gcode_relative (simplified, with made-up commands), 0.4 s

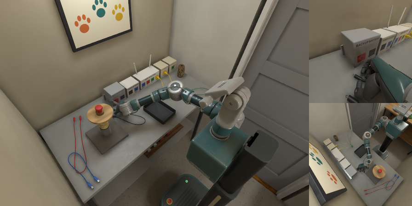R 731 93 10, 43 34 -83, 60 -80 -1, 11, tips 17 28 106, 18 66 107, 6 43 74, -10 40 66, -21 39 60. Base. Camera -37 488 961, 48 -49 -73, -70 -71 2

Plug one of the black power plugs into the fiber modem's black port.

G91 G1 X3.3 Y1.9 Z-9.3 A0.0 B0.0 C0.0 S11.2
